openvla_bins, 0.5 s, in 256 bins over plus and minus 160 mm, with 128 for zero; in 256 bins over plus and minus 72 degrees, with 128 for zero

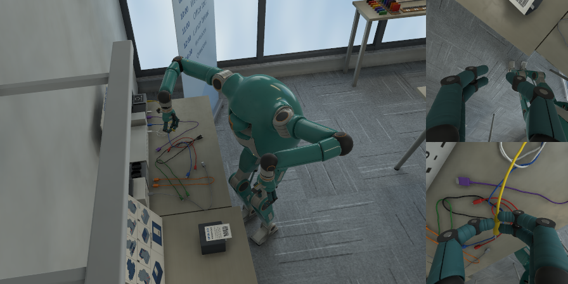R -235 -67 2193, 10 73 67, 53 -61 59, 4, tips 0 -12 129, 12 9 130, -12 9 131. L 221 244 1657, 1 70 71, -62 -55 55, 30, tips 0 24 145, 12 -23 146, -12 -23 146. Base. Camera 2312, -5 -73 -69

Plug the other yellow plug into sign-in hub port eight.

143 95 122 125 168 183 0 128 128 128 128 128 128 128 128 128 128 128 128 128 128 128 61 128 128 128 128 128 128 128 128 128 128 128 128
